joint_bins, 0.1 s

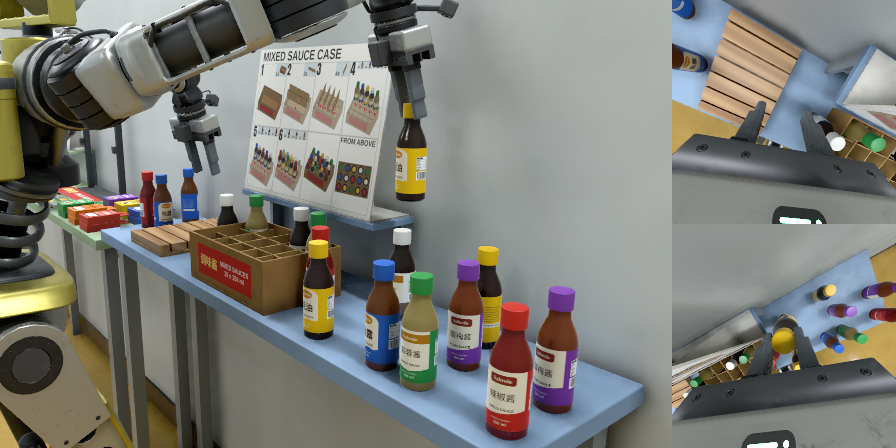R joints 127 60 -109 94 -82 92 -133, 484 -346 344, 25 -7 -97, -26 -96 0, 29. L joints 115 58 -117 121 -97 74 -104, 427 244 192, 26 6 -96, 24 -97 0, 50. Torso joints 429. Base. Camera -213 -1031 390, 61 76 -23, 78 -62 0

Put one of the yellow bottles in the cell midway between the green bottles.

129 125 130 140 131 128 143 3 131 142 125 126 126 130 119 115 128 128 128 128
